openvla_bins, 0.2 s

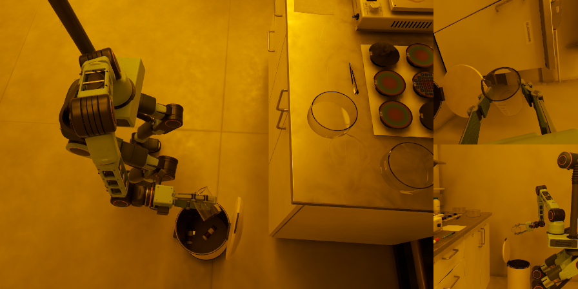R -32 200 1061, 96 15 22, 26 -43 -86, 68. Camera 1772, -3 -40 -91

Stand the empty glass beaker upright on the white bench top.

145 113 111 154 123 136 90
